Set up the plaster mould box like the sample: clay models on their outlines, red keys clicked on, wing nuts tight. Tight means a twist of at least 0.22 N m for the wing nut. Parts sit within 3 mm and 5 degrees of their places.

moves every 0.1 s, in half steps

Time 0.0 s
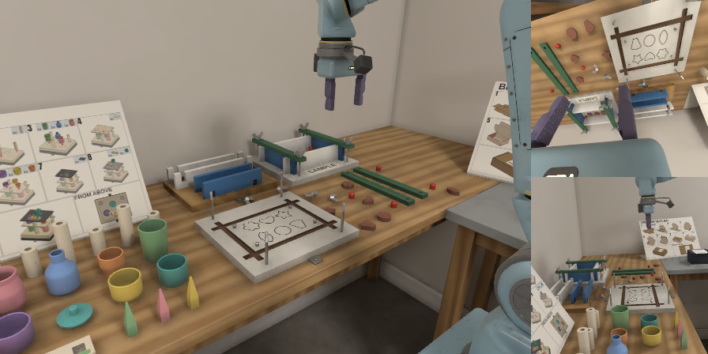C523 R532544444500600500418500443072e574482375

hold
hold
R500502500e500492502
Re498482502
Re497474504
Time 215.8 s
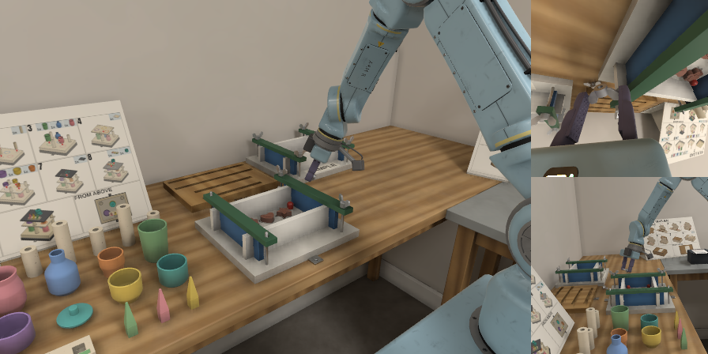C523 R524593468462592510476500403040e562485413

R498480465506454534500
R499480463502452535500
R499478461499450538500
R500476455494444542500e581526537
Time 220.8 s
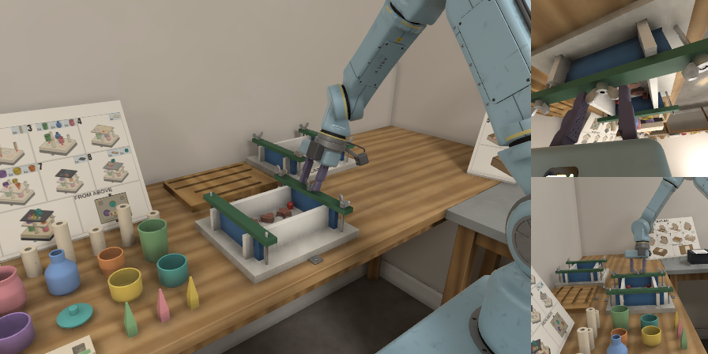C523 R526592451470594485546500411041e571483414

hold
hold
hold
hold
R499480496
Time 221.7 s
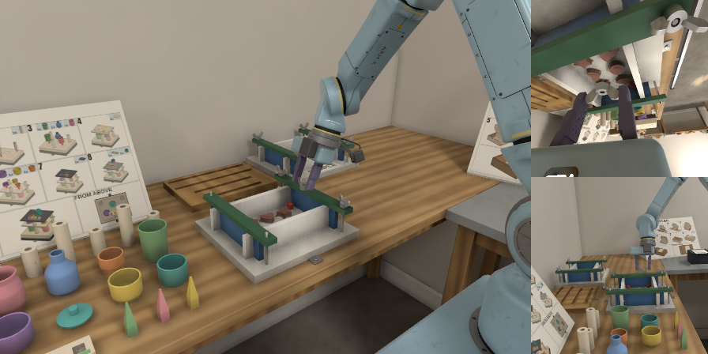C523 R519587437471594484549500413041e569478405

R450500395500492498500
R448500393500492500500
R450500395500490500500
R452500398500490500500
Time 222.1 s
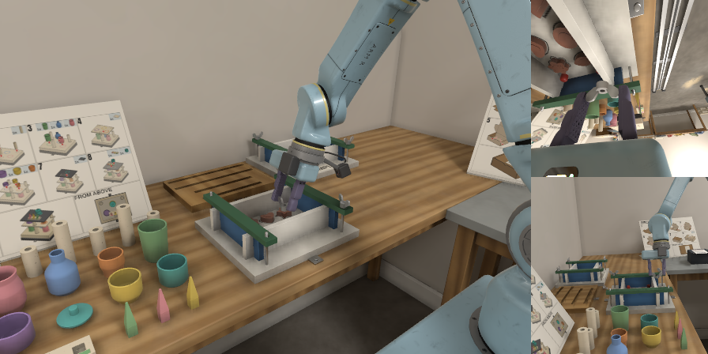C523 R508587414473595482555500417041e563474396

R453500400500492500500
R465506424500494500500
R479514458
R491512482
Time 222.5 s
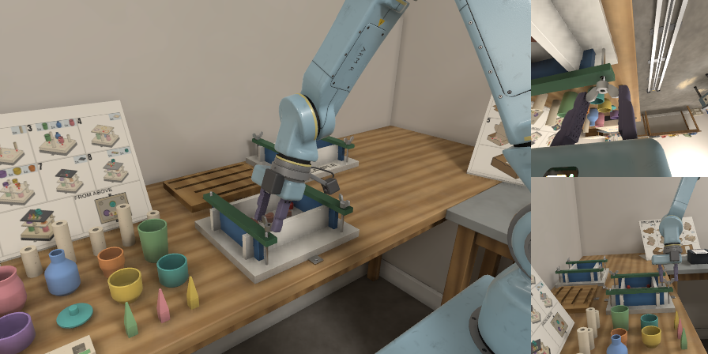C523 R501589400473595481558500419040e558473390

hold
hold
hold
hold
R496502501
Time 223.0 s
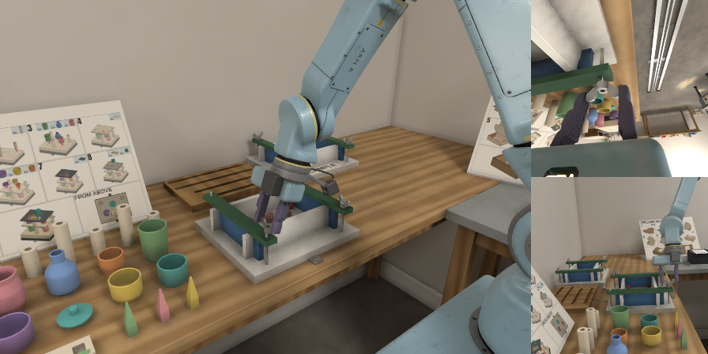C523 R501589400473595481558500419040e558473390

R493504503500498500500
R496508501
R500508500
R500510500
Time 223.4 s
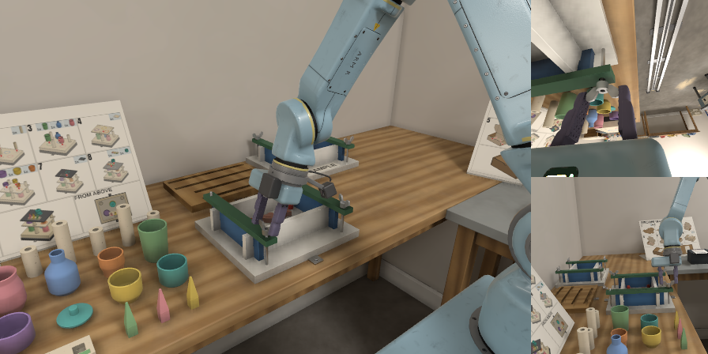C523 R500590400474595481559500419040e556474392

R500510500
hold
hold
R498506500500500498510
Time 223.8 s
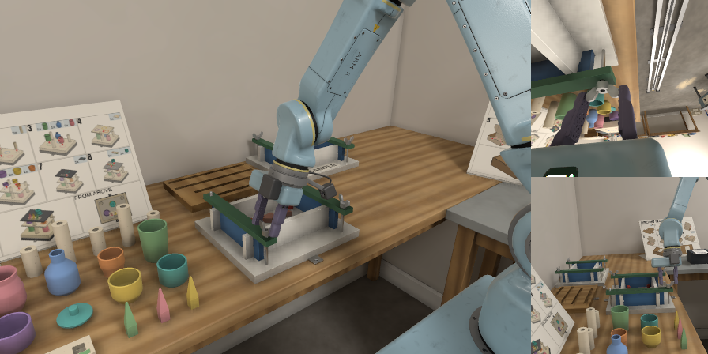C523 R500591400473594481559500419040e556475392

R498506500500500498509
hold
hold
R504500503505500493500
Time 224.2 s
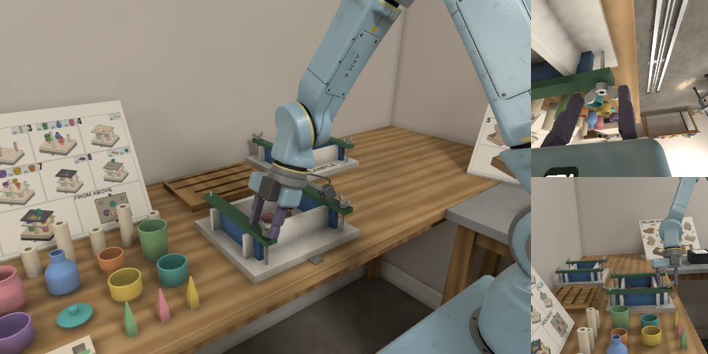C523 R500591400475595481559500419050e555475392

R511500506516500481500
R515498507522502469500e463492438
R517494507525502466500e465496445
R512494512522502471500e469500458
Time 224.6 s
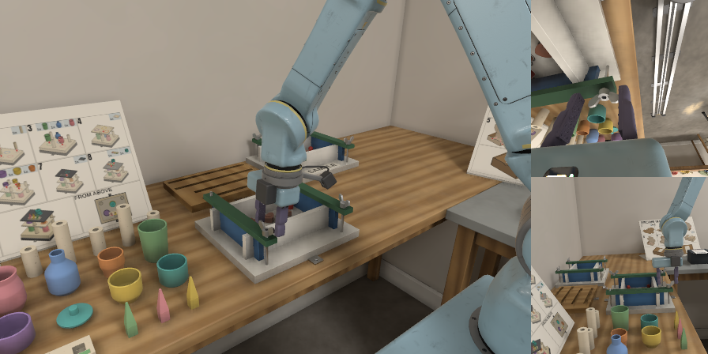C523 R504590402496600497558500419050e549474381

R499496518513500484500e479506484
R483500513e484508497
R472500487
R460500474
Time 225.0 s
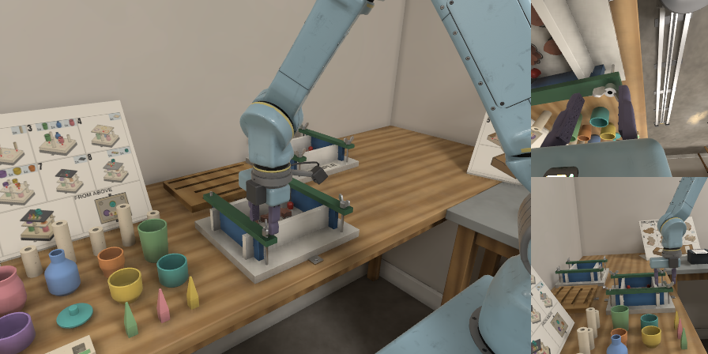C523 R500590402501600501558500419050e545475378

R448502495
R453502526
R480500551
R510500555
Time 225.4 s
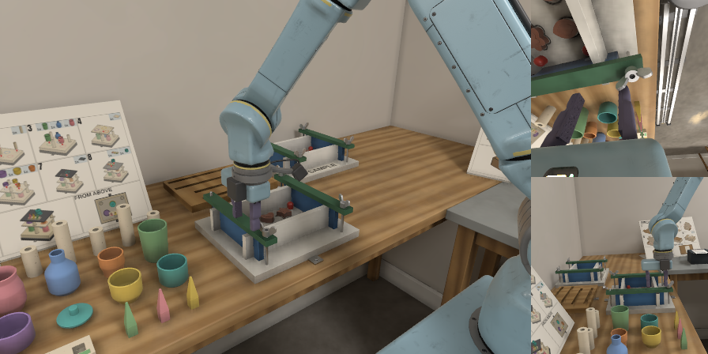C523 R493590408501600501558500419050e540478381

R540500538
R555500508
R549500474
R527500452
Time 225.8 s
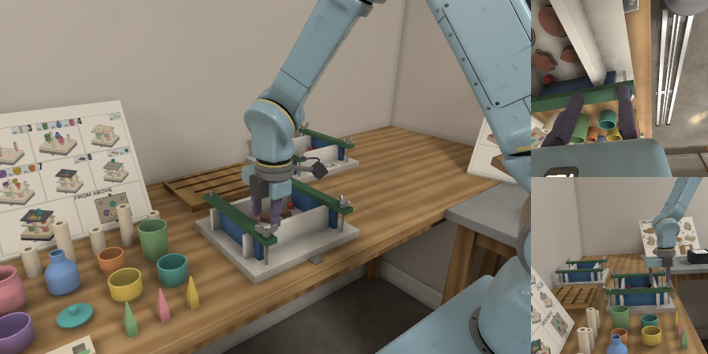C523 R502591408500600501558500418050e545476382

R494500446
R465500457
R446502486
R448502517
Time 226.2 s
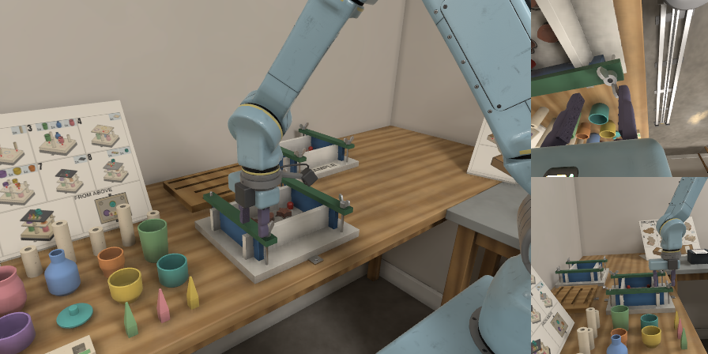C523 R495591402501600501558500419050e542476378

R471500546
R500500555
R532500547
R551500520
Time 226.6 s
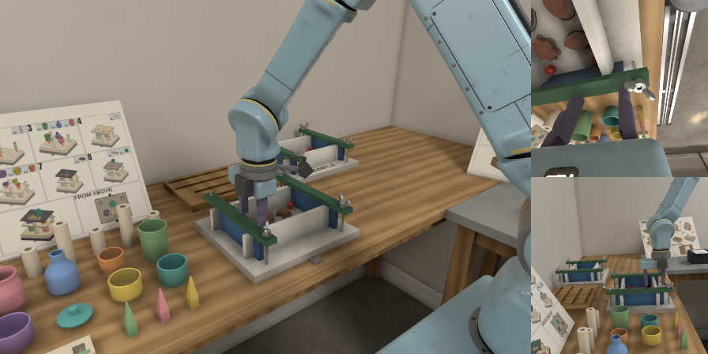C523 R497591411500600501558500419050e542478384

R554500485
R536500458
R504500444
R472500452
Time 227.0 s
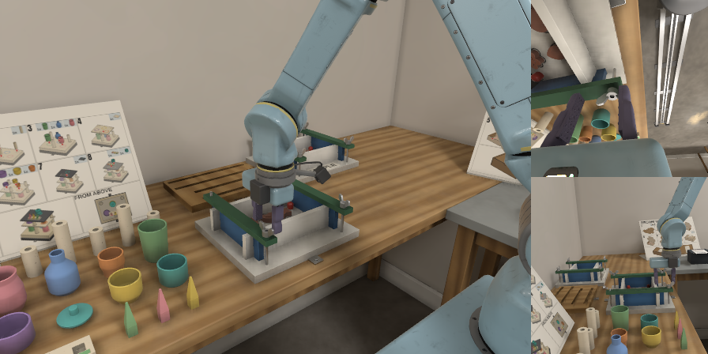C523 R501591403500600501558501419050e546475380

R449502478e466512486
R446502508
R463500538
R492500555
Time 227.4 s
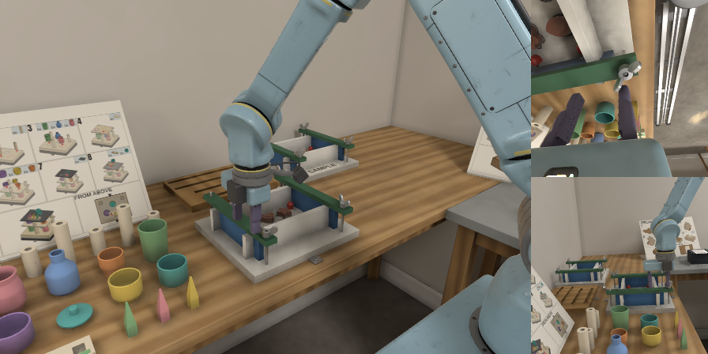C523 R492591406501600501558500419050e540478380

R525500551
R548500529
R556500494
R543500463
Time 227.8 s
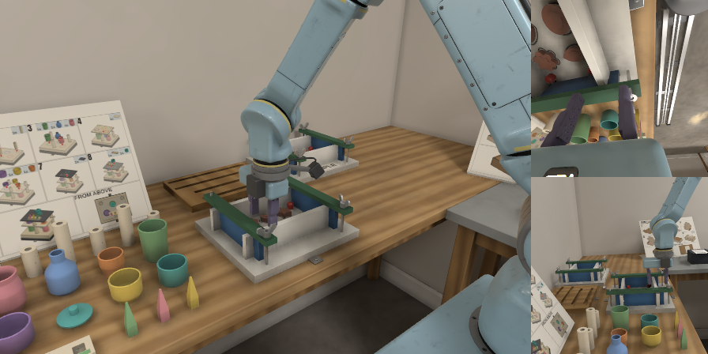C523 R502591409500600501558500418050e544476383

R512500445
R481502448
R453502469
R445500500
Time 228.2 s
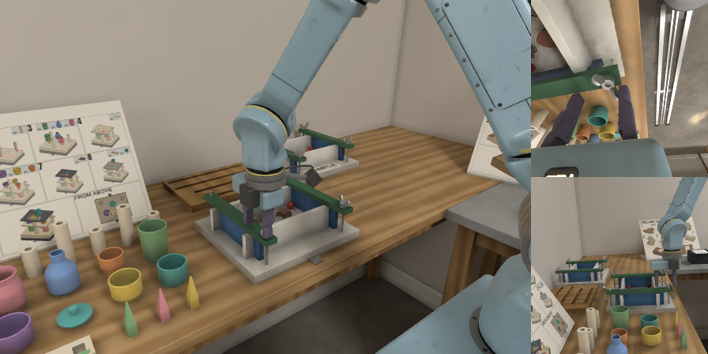C523 R496591401501600501558500419050e543476378

R455500533
R484500552
R517500554
R541500534
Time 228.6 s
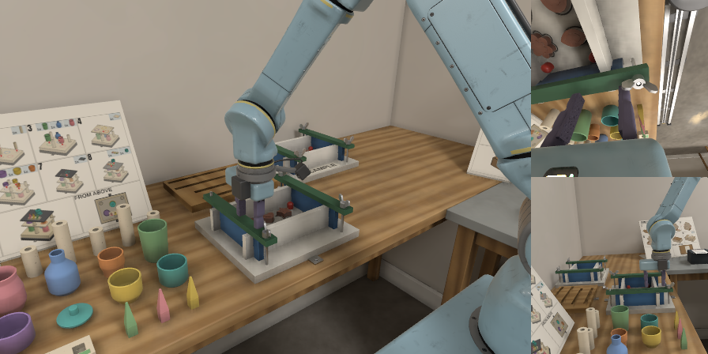C523 R495591411501600501558500419050e541478383

R549500501
R542492479
R524474482
R508460501500506500500
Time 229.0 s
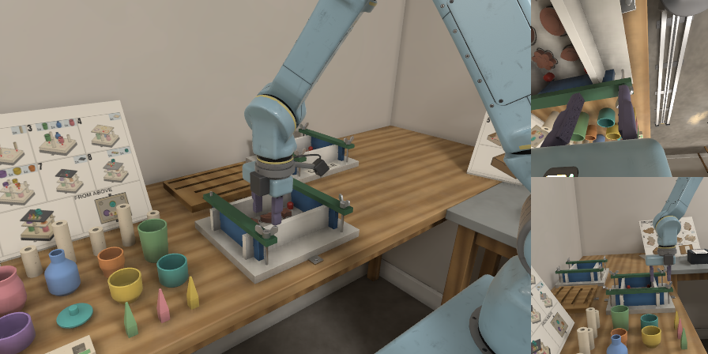C523 R502588408500600501558501418050e547474381

R500458524500522500500
R500468547500540500472
R501484561498552500500
R503498570498558500500e483516515
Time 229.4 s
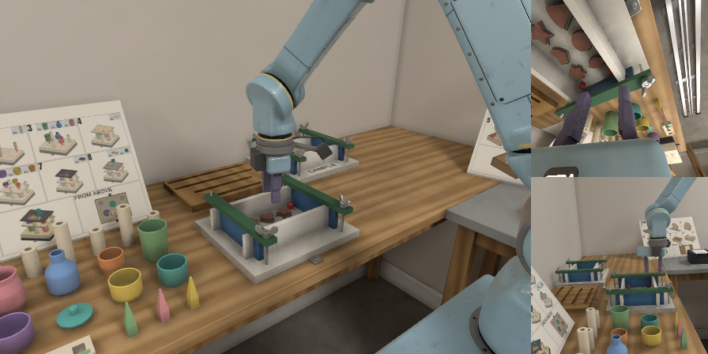C523 R502582417500600500534500406039e549474382

R503502572500560500500e479518516
R502500569502560500500
R503500572500560500500
R503502572500562500500
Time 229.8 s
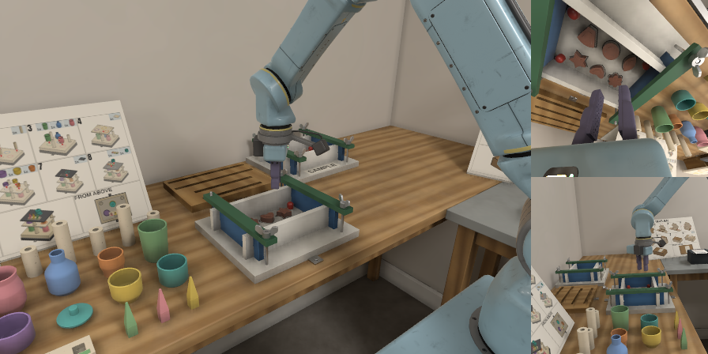C523 R503582435500600500482500402022e544478387

R502502569500560500500
R502502569500560500500
R503502574500562500500
R503502572500562500500
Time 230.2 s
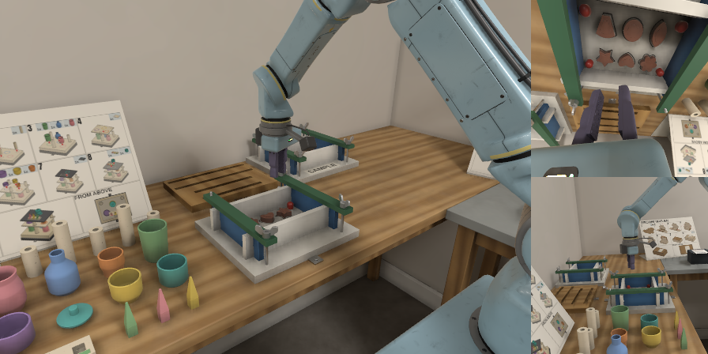C523 R504582451500600500439500421022e540484393

R503500572500560500500
R502500569500558500500
R503502570502560500500
R503502572502562500500
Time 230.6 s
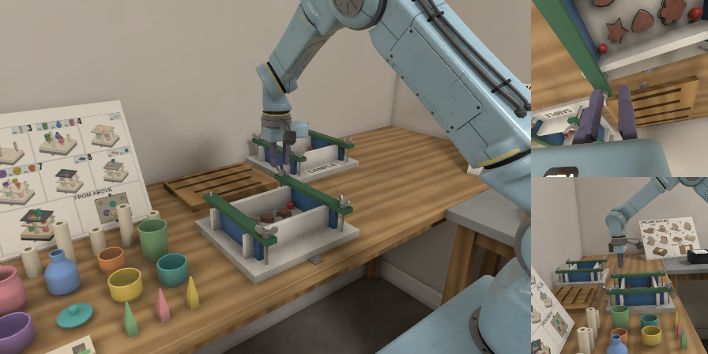C523 R505582467501600501410501457022e535491400

R503502572500560500500
R503504572500560500500
R503510572500560500500
R503520572500562502500
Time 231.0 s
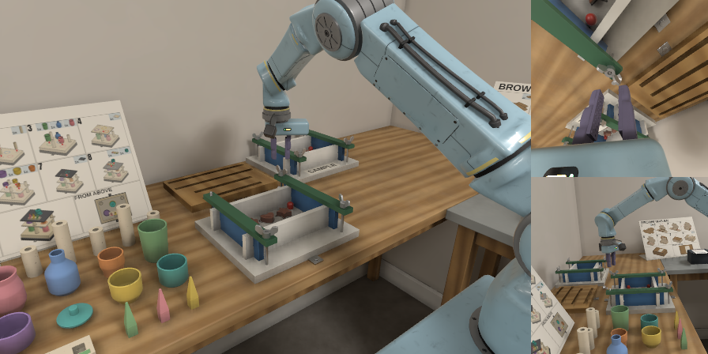C523 R505584482501600500400501502022e531502409

R503536574500562502500
R504554566500556500500
R503578551500544500500
R501586537502530500500
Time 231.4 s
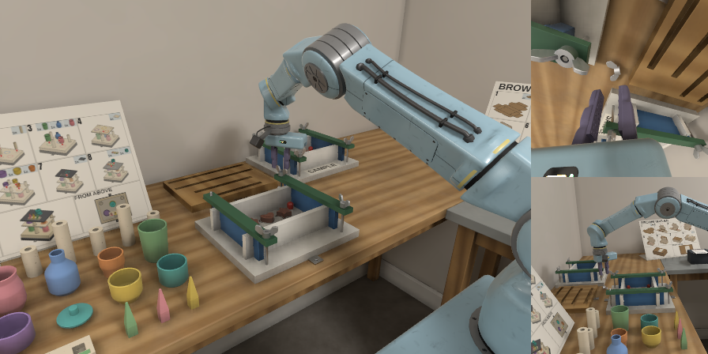C523 R506598495501600500408501540022e528519420

R500572520502516500500e488554520
R501544506e491530506
hold
R500504500
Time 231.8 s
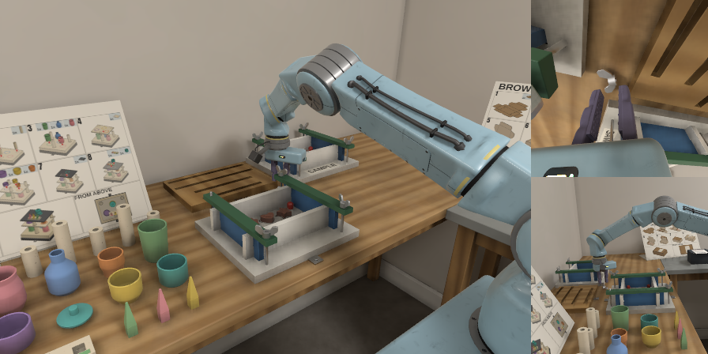C523 R506606497501600501410500543022e527527423

hold
hold
R502512498
R505522497
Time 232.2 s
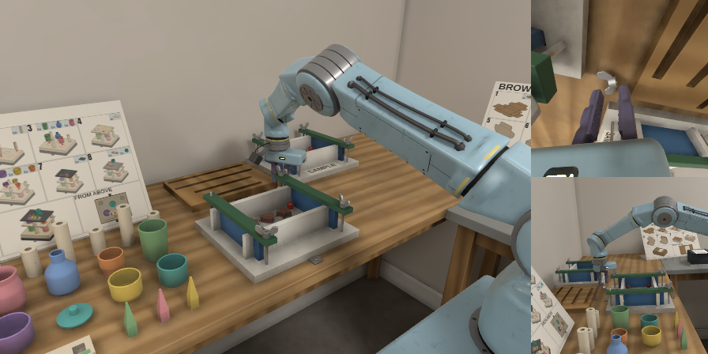C523 R506608497501600501410500543022e527527423

R504530499
R502528500
R502522498
R502512498
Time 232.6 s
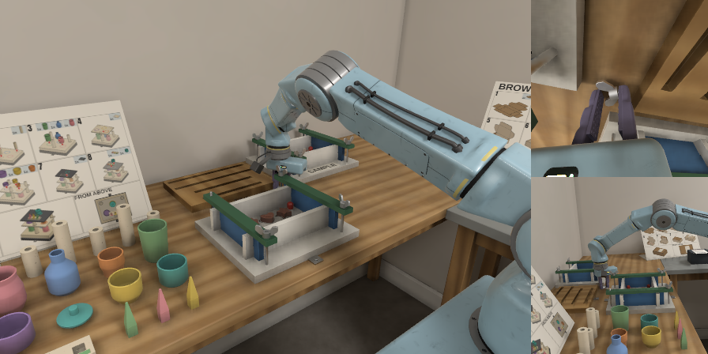C523 R507613496501600501410500543022e526529424

hold
R500502500
R500500500500500500478
hold
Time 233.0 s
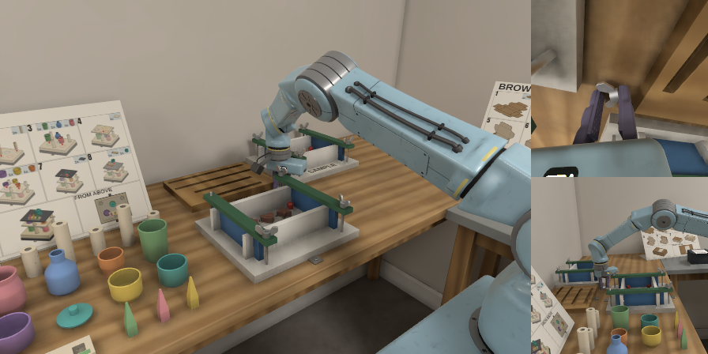C523 R507613496501600501410500543017e526530424

R500500500
hold
hold
hold
